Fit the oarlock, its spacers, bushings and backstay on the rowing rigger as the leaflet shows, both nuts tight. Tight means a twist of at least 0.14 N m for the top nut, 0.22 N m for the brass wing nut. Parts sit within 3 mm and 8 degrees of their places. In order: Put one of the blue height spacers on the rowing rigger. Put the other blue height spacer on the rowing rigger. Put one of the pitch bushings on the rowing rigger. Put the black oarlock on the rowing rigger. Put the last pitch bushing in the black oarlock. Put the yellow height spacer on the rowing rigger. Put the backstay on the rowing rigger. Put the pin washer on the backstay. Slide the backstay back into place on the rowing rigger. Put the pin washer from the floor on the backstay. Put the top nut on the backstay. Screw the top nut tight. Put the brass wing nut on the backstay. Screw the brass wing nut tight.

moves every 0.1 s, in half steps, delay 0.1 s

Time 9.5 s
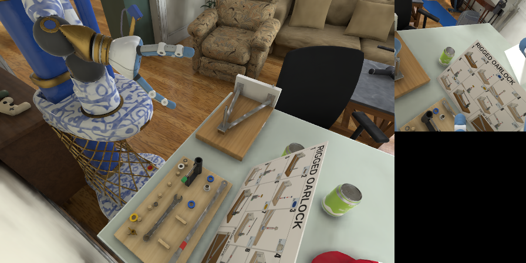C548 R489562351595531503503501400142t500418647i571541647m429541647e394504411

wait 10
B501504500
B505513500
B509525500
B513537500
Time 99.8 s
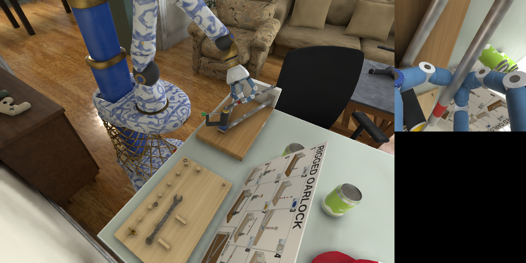C548 R552627403540574446550433444008t500480632i507505634m494505633e463531433

Rt500495500i506503499m494503499
Rt500489501i514507500m486508500
Rt500492501m485508500
Rt500497500m490505501
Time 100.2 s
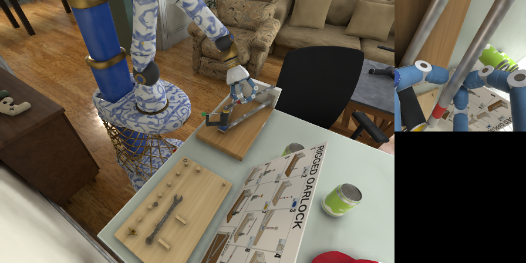C548 R552627403540574446549433444025t500473633i514509632m485509632e463531433

Rt500503499
Rt500504499i502501500
Rt500503500
hold
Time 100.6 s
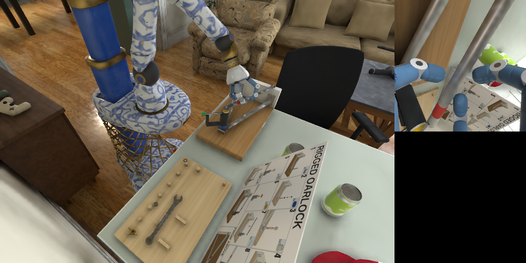C548 R552627403540574446549433444034t500474632i521512633m478513633e463531433

hold
R498472500t500503500i498499500m502498500
R493444495504500499500t500502499i497499499m502498499
R470438476511502495500t500507496i491495495m509495495
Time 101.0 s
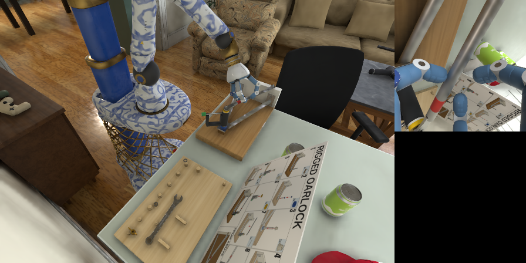C548 R551621403540575447549434444032t500475633i520512632m479512633e458530434

R449444456517504492500t500511493i486492490m514492490
R431458442521506491500t500513493i484490489m516491489
R419476434521508493500t500497503i504502504m496502504
R416494431521510493500t500494506
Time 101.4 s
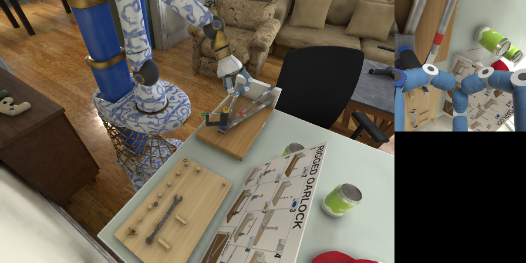C548 R537612391543579456543440433004t500487627i507503624m492504625e438530440

R414506431519512496500t500492506
R417516433516516498500
R422522436513516501500
R439520450512514508500
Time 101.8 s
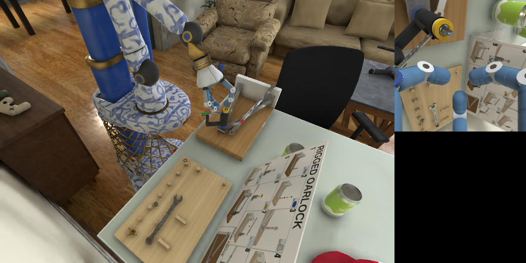C548 R520615378542583462534447422025t500479633i517510632m482510632e430531440

R457518463513512513500e508496482
R452530460512514518500e526492478
R439544448515518521500e542490478
R439550448520518524500
